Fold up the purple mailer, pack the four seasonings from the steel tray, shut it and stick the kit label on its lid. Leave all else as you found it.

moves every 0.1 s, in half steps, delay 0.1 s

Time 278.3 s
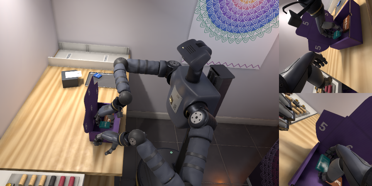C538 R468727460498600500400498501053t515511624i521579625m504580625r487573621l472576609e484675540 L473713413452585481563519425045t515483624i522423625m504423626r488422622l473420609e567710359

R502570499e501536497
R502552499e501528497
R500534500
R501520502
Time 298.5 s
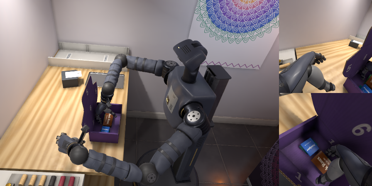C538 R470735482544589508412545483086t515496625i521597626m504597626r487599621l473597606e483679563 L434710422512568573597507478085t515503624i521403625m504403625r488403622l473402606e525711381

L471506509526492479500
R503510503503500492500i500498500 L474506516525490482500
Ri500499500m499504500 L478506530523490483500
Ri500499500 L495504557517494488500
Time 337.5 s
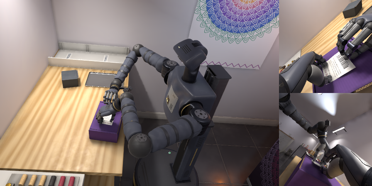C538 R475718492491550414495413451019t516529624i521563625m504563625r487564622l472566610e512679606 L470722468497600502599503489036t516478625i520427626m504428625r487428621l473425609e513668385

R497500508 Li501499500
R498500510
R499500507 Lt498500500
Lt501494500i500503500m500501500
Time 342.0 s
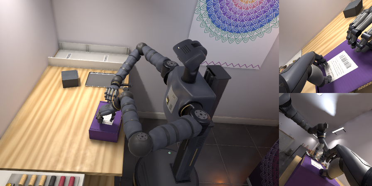C538 R476717500491550414495413450026t514522625i521563625m504563625r487564622l472566610e518678610 L471720467498600501599502490035t515478624i521428626m504428625r487428621l473425609e514666385

Rt501507499
L500500500
hold
hold
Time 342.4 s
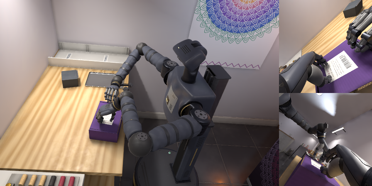C538 R476717500491550414495413451019t515530624i521563625m504563625r487564622l472566610e518678610 L470720467498600500599502490035t515478624i521428626m504428625r487428621l473425609e514666385

hold
R500470504t500491500i500510500m500509500r500509500l500509500 L502468499t500508500i500492500m500492500r500492500l500492500
R503440512t500483500i500518500m500518500r500513500l500513500 L503438492t500517500i500484500m500483500r500485501l500484500
R516434530t500481500i500519500m500518500r500519500l499518500 L508434465t500516500i500485500m500484500r500485500l500485499
R526446552m500512500r500512500l500512499 L517448435i500491499
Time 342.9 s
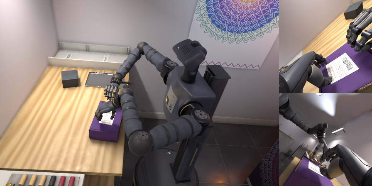C538 R476710501491550414495413451036t515522624i521573625m504572625r487572622l472574610e522676612 L470713466498600501599502490051t515486625i521420626m504420625r487420622l472416610e515662384

R532458565r500507500 L520464418m500497500r500496500e561488430
R534468570 L522474413e568492432
R534474570499500498500l500501500 L521480411
R532476569 L521480411
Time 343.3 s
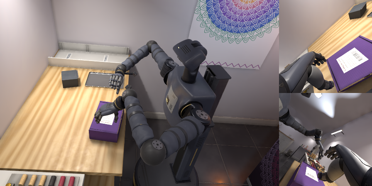C538 R482701515490550414495413450060t515509624i521584625m504584625r487584622l472586609e540676620 L474704450498600501599502490070t515496624i521411625m504411625r487410622l473410609e527660370

R527480560 L520482414
R523484546 L520482418
R513490525 L518484428
R503498507 L513488441
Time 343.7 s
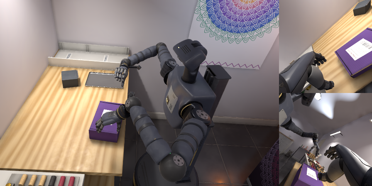C538 R488696528490550414495413451060t515509624i521584625m504584625r487584622l472587609e556680623 L479700431498600501599502490070t515496624i521411625m504411625r487410622l473410609e544662358

L505494467
hold
R498500501 L500500500
hold
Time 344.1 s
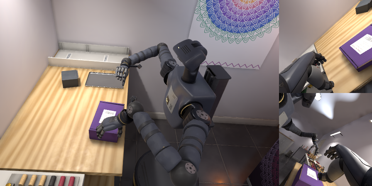C538 R489696529491550414495413451060t515509624i521584625m504584625r487584622l472587609e557681623 L481698423498600501599502489070t515496624i521411625m504411625r487410622l473410609e551664354

hold
L500500500
R500500500
hold
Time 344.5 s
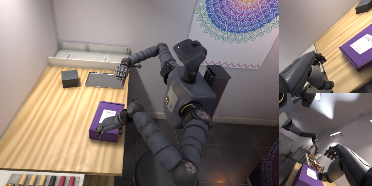C538 R489696529491550414495413451060t515509624i521584625m504584625r487584622l472587609e557681623 L481698423498600501599502489070t515496624i521411625m504411625r487410622l473410609e551664354

hold
hold
hold
hold
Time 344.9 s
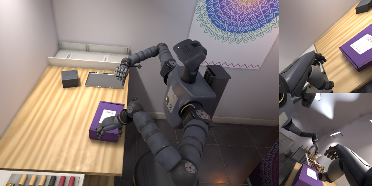C538 R489696529491550414495413451060t515509624i521584625m504584625r487584622l472587609e557681623 L481698423498600500599502490070t515496624i521411625m504411625r487410622l473410609e551664354

hold
hold
hold
hold
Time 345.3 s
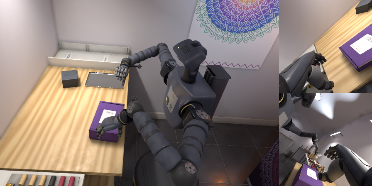C538 R489696529491550414495413451060t515509624i521584625m504584625r487584622l472587609e557681623 L481698423498600500599502490070t515496624i521411625m504411625r487410622l473410609e551664354

done
